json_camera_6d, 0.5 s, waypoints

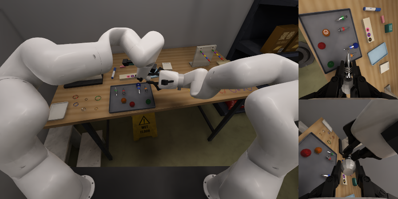R 10 -120 725, -99 -10 14, 6 -95 -31, 33. L -47 -133 714, -25 32 91, 15 -92 36, 19. Camera 644, 0 -66 -75
{"right": {"position": [0.010, -0.120, 0.725], "rotation": [-0.161, 0.296, -0.942, 0.058, -0.950, -0.308], "gripper": 0.033}, "left": {"position": [-0.047, -0.133, 0.714], "rotation": [-0.956, -0.228, -0.183, 0.150, -0.921, 0.360], "gripper": 0.019}}

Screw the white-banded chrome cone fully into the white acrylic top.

{"right": {"position": [0.010, -0.120, 0.726], "rotation": [-0.167, 0.411, -0.896, 0.041, -0.905, -0.423], "gripper": 0.000}, "left": {"position": [-0.050, -0.134, 0.716], "rotation": [-0.963, -0.221, -0.151, 0.148, -0.910, 0.388], "gripper": 0.030}}
